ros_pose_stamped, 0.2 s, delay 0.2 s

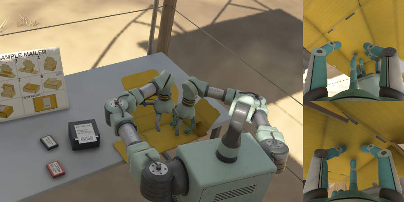R 539 -141 19, -10 12 -99, -97 -21 8, 43, tips 0 -29 146, 25 15 146, -27 15 147. L 532 -39 92, -3 -10 -99, 98 18 -4, 60, tips 0 36 146, 36 -22 148, -31 -18 147. Base. Camera -678 631 1291, 71 -35 -62, -35 -93 12
right_pose: {position: {x: 0.5388, y: -0.1414, z: 0.0194}, orientation: {x: -0.775, y: 0.627, z: 0.079, w: 0.016}}
right_gripper: {position: 0.0433}
right_thumb: {thumb_x: 0.0000, thumb_y: -0.0286, thumb_z: 0.1457}
right_index: {index_x: 0.0247, index_y: 0.0150, index_z: 0.1457}
right_middle: {middle_x: -0.0275, middle_y: 0.0154, middle_z: 0.1466}
left_pose: {position: {x: 0.5316, y: -0.0395, z: 0.0919}, orientation: {x: 0.639, y: 0.768, z: -0.046, w: 0.022}}
left_gripper: {position: 0.0598}
left_thumb: {thumb_x: 0.0000, thumb_y: 0.0360, thumb_z: 0.1464}
left_index: {index_x: 0.0359, index_y: -0.0219, index_z: 0.1484}
left_middle: {middle_x: -0.0308, middle_y: -0.0180, middle_z: 0.1468}
base: {forward: 0.0000, left: 0.0000, turn_left: 0.000}

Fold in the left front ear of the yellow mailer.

right_pose: {position: {x: 0.5381, y: -0.1413, z: 0.0075}, orientation: {x: -0.775, y: 0.626, z: 0.086, w: 0.015}}
right_gripper: {position: 0.0611}
right_thumb: {thumb_x: 0.0000, thumb_y: -0.0431, thumb_z: 0.1489}
right_index: {index_x: 0.0362, index_y: 0.0179, index_z: 0.1498}
right_middle: {middle_x: -0.0278, middle_y: 0.0158, middle_z: 0.1461}
left_pose: {position: {x: 0.4485, y: 0.0352, z: 0.0992}, orientation: {x: 0.638, y: 0.768, z: -0.047, w: 0.019}}
left_gripper: {position: 0.0561}
left_thumb: {thumb_x: 0.0000, thumb_y: 0.0358, thumb_z: 0.1463}
left_index: {index_x: 0.0319, index_y: -0.0189, index_z: 0.1473}
left_middle: {middle_x: -0.0311, middle_y: -0.0181, middle_z: 0.1469}
base: {forward: 0.0001, left: 0.0000, turn_left: 0.000}
